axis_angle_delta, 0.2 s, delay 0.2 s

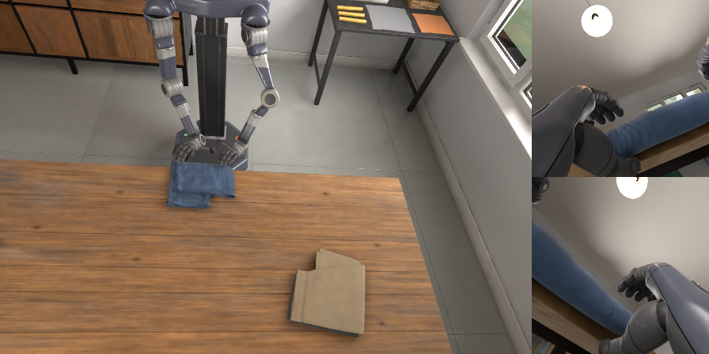R 558 -90 759, 95 -29 -13, 14 0 99, 69, tips 15 5 125, 21 89 125, 4 89 125, -12 90 122, -27 92 108. L 557 83 756, 91 -39 -13, -14 0 -99, 61, tips 15 -11 125, 21 -86 126, 4 -88 125, -12 -90 121, -26 -88 109. Base. Camera 1531 129 2044, -58 11 -81, 2 99 12

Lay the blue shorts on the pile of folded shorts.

right position: 0.4 -0.1 0.2; gripper: 6.0; thumb: 0.0 0.5 0.0; index: 0.0 -0.7 0.0; middle: 0.0 -0.7 0.0; ring: 0.0 -0.7 0.0; little: 0.0 -0.9 0.1
left position: 0.3 -0.1 0.2; gripper: 5.4; thumb: 0.0 -0.2 0.0; index: 0.0 0.5 0.0; middle: 0.0 0.6 0.0; ring: 0.0 0.7 0.0; little: -0.1 0.1 0.0
base: 0.0 0.0 0.0
